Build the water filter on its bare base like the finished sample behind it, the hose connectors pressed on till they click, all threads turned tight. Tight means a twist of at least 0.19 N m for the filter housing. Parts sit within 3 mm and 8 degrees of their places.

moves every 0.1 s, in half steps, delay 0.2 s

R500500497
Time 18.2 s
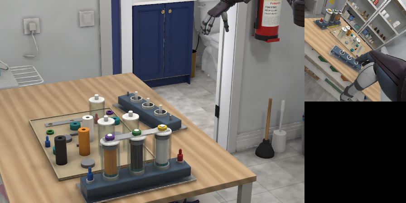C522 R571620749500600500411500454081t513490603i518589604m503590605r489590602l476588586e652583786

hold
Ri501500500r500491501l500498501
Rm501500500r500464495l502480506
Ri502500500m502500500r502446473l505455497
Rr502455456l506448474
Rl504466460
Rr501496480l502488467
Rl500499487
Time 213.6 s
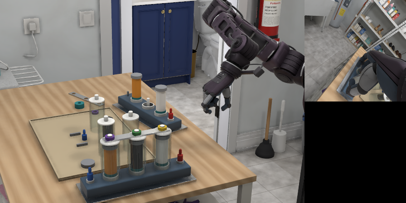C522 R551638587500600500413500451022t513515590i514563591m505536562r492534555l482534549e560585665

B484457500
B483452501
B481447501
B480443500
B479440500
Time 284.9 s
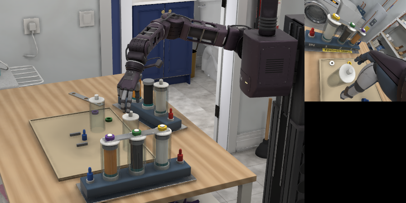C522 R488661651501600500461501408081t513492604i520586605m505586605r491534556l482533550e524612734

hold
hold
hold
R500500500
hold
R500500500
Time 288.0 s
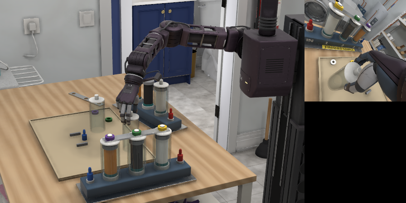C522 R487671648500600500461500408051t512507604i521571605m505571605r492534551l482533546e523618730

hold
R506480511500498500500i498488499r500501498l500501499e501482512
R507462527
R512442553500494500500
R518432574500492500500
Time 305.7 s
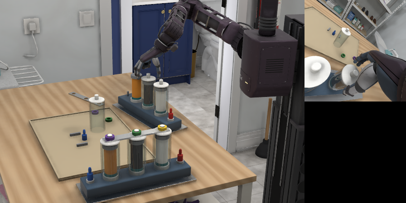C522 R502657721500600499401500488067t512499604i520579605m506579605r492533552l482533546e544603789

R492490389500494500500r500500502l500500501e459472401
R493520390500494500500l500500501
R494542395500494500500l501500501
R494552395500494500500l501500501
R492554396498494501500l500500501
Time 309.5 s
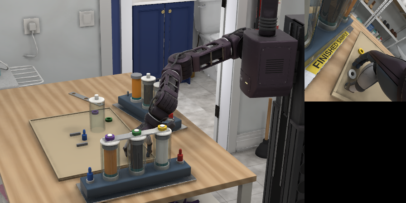C522 R495698631500600500404500472045t512510604i520567605m506569605r492534555l482533550e533642703

Rt500504500i500495500m500495500
Rt500504500i500495500m500495500
Rt500504500i500495500m500495500
Rt500504500i500495500m500499500
Rt500504500i500495500
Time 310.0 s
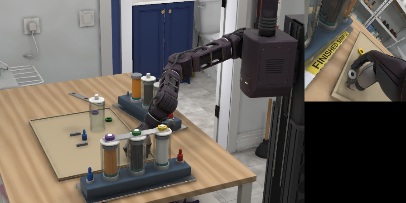C522 R495698631500600500404500472035t512516604i520560605m506567605r492534555l482533550e533642703

Rt500504500i500494500
Rt500504500i500494500
Rt500504500i500493500
Rt500504500i499492499
Rt500504500i499491499
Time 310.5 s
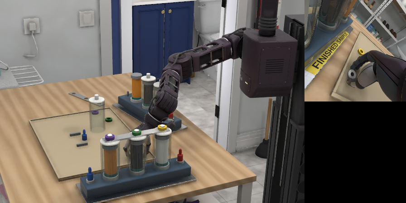C522 R495698631500600500404500472027t513521605i521555606m506566605r492534555l482533550e533642703

Rt500500499i499492499
Rt501504499i499493498m500497500
Rt501509498i498491497m500495499r500500498l500500498
Rt502513497i498490496m500494498l501500498
Rr500500497
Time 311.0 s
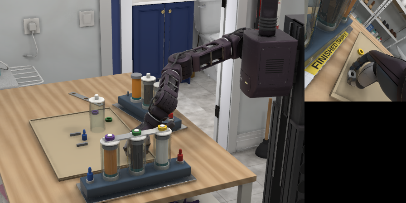C522 R495698631500600500404500472023t512523604i521552607m506564605r492534555l482533550e533642703

Rt502511497i498488496m500497499l501500498
Rr500500498
Rr500500498l500500498
Rm500499500r500500498l500500498
hold
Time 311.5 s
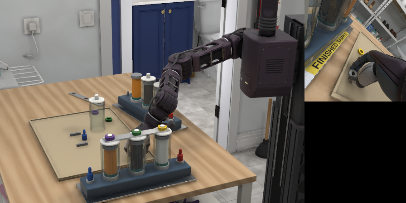C522 R495698631500600500404500472017t512526604i521553606m505559603r492533552l483533547e533642703

Rr500500498l500500498
hold
R504500502
R504484512r500501498l500501499
R500464530
R494448559t503506499i498489497m500501501
R491444589t503505499i498490497m500502501r500501500l500501500
R487444607t503506499e459452613
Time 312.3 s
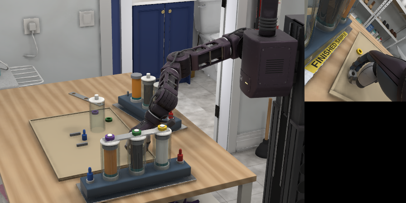C522 R495695633500600500404500472017t511526604i521552606m505558604r492534548l482534544e531641706

R487448614500500500500t503509498i498490497m499500500r500501500e466426612
R489448616t503511497m500499500l500500499
R490450614t503513496i498489496m500498499r500501499e492410606
R489450616e503410605
R487448614i497488496m500498499e512428606
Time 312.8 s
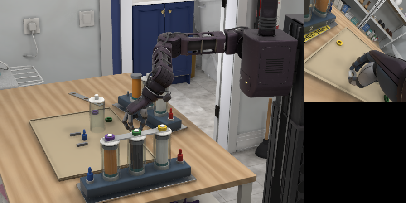C522 R492682657500600499404500471018t512524604i521551606m505559604r492535548l482535543e522628731

R487450614t504512497e518456611
R487450614
R487450614t504510498m500500501
R489450613t504511497
R489450613m500499500e546480598
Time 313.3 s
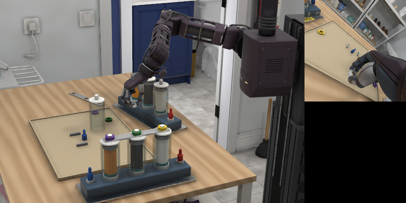C522 R489670685500600499404500472016t512526604i521552607m505557603r492536547l482535543e525613758

R488450611m500500499
R489454613t503510498i498489497m500501500
R489458616t503506499i498490498m500503501
R488468618t503505499r499500501l501500501
R487478620t503507498i498490497l501500502
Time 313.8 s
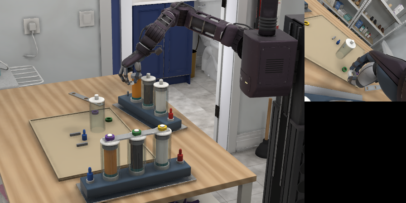C522 R486659713500600499404500472017t512525604i521552607m505557604r492536547l482535543e536610782

R487494620502498499500t502509498m500499500r500500501
R487512614t502511497
R489548596t502513497i498491497r500500499l500500499
R492584570t503514496i498490496m500498499
R495606541t503514496i497489496
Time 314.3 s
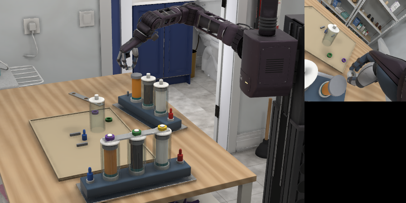C522 R482655742501600500404501471019t513523605i521550607m505559605r492536549l482535544e550615799

R499610518t503511497m500499500e507534510
R502594506t503506499i497490497m500502501e498524501
R503570500t503505499m500503501r500500501l500500501
R502536499i498491497
Rt502507498r500500502
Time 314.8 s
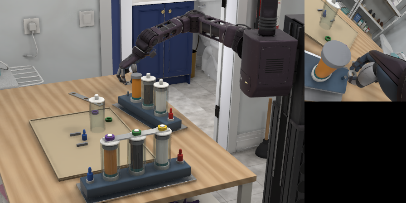C522 R481678753501600500404501471017t512525605i521552607m505557604r491536548l482535543e554624803

R502500496i499492498l501500501
hold
hold
R499500498
R498504497
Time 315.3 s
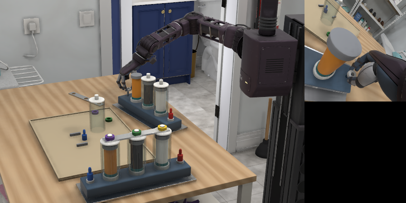C522 R481683753501600500404501471019t513523605i521551607m505560605r491536549l482535545e553625803

R496508495
R498510497
R499510498
R502510499
R502512499
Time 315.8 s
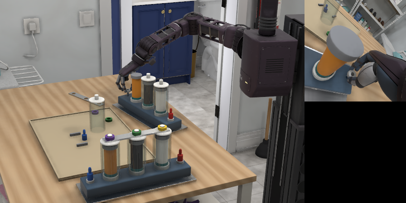C522 R480684752501600500404501471019t513524605i521551607m505560605r492536550l482535545e552626802

R500512497
R500512497
R500512497
R502512499
R502512499
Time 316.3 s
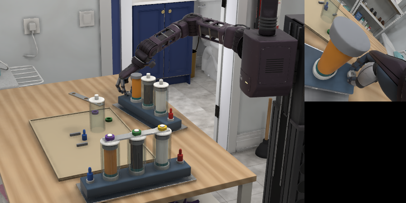C522 R480687752501600500404501471019t513523605i521550607m505560605r492536550l482535545e552627802

R502508499
hold
Rt501510498m500499500
Rt502511497i498492497r500500499
Rt502512497i498491497m500498499l500500499
